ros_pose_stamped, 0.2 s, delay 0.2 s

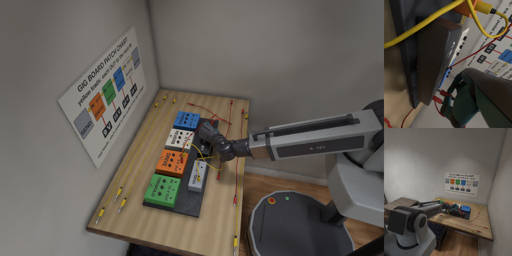R 634 -102 100, 3 -95 -31, 100 4 -5, 0, tips 18 38 104, 19 58 103, 7 32 69, -8 29 64, -17 31 56. Base. Camera 454 648 902, 24 -65 -72, -94 -34 -1
pose: {position: {x: 0.6343, y: -0.1016, z: 0.1000}, orientation: {x: 0.551, y: 0.595, z: -0.419, w: 0.409}}
gripper: {position: 0.0000}
thumb: {thumb_x: 0.0177, thumb_y: 0.0376, thumb_z: 0.1041}
index: {index_x: 0.0191, index_y: 0.0575, index_z: 0.1031}
middle: {middle_x: 0.0068, middle_y: 0.0324, middle_z: 0.0694}
ring: {ring_x: -0.0078, ring_y: 0.0286, ring_z: 0.0639}
little: {little_x: -0.0170, little_y: 0.0310, little_z: 0.0564}
base: {forward: 0.0000, left: 0.0000, turn_left: 0.000}

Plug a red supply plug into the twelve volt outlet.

pose: {position: {x: 0.6337, y: -0.1020, z: 0.0961}, orientation: {x: 0.550, y: 0.595, z: -0.419, w: 0.409}}
thumb: {thumb_x: 0.0182, thumb_y: 0.0428, thumb_z: 0.1012}
index: {index_x: 0.0197, index_y: 0.0541, index_z: 0.1017}
middle: {middle_x: 0.0068, middle_y: 0.0326, middle_z: 0.0691}
ring: {ring_x: -0.0087, ring_y: 0.0289, ring_z: 0.0637}
little: {little_x: -0.0162, little_y: 0.0310, little_z: 0.0572}
